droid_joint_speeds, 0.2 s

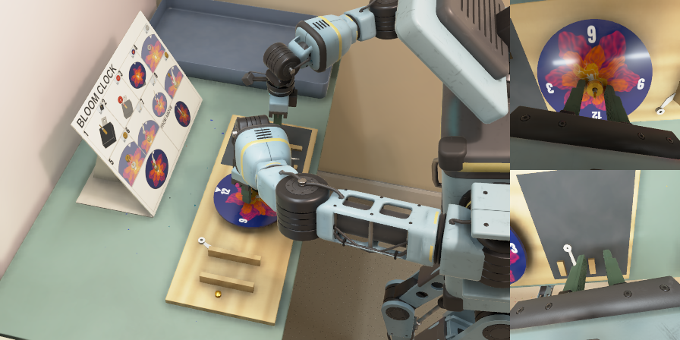R joints 82 50 -80 96 -106 83 -143, 483 -291 885, 0 0 -100, 15 -99 0, 29. L joints 94 -5 -104 58 88 -73 48, 500 -63 861, 0 0 -100, 30 95 0, 33. Torso joints 486. Base. Camera 301 901 2031, 13 -66 -74, -97 -23 3

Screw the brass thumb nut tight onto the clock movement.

[0.00, 0.00, 0.00, 0.00, 0.00, 0.00, 0.00, 0.74, 0.00, 0.00, 0.00, 0.00, 0.00, 0.00, 0.02, 1.00, 0.000, 0.000, 0.000, 0.00]
